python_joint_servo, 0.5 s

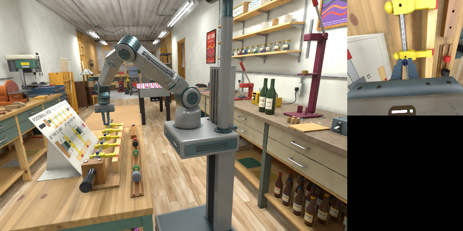R joints -8 46 -51 104 45 52 31, 504 -241 121, 0 0 -100, -100 8 0, 12. Torso joints 591. Base. Camera 409 988 457, -25 -93 -25, -96 27 -3
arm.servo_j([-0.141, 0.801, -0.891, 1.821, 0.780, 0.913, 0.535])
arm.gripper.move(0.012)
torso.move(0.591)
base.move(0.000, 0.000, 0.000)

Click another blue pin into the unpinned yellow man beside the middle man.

arm.servo_j([-0.139, 0.804, -0.883, 1.830, 0.787, 0.900, 0.529])
arm.gripper.move(0.000)
